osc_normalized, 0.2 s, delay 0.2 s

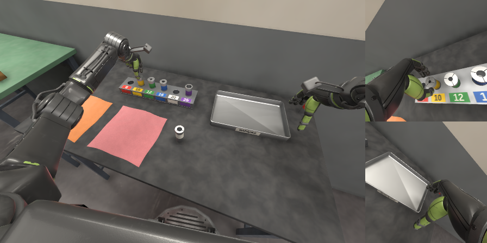R 472 -309 177, 1 -1 -100, 100 -9 1, 96, tips 15 -12 123, 21 106 124, 4 106 125, -13 107 122, -28 104 102. L 690 336 113, 3 1 -100, -98 -22 -3, 38, tips 16 -20 124, 24 -72 125, 6 -74 125, -10 -43 58, -22 -41 52. Base. Head 10 52. Camera 98 12 541, 60 10 -79, 17 -99 0

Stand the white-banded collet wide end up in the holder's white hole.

[0.000, 0.000, 0.000, 0.000, 0.000, 0.000, -1.00, 0.000, 0.000, 0.000, 0.000, 0.000, 0.000, 0.000, 0.000, 0.000, 0.000, 0.000, 0.000, 0.000, 0.000, 0.000, -0.192, -0.178, 0.008, 0.001, 0.007, -0.201, -0.17, -0.007, -0.002, 0.001, 0.000, 0.000, 0.000, 0.000, 0.000, 0.000, 0.000, -0.004, 0.008, -0.003, 0.007, 0.021, 0.000, 0.000, 0.000, 0.000, 0.000]
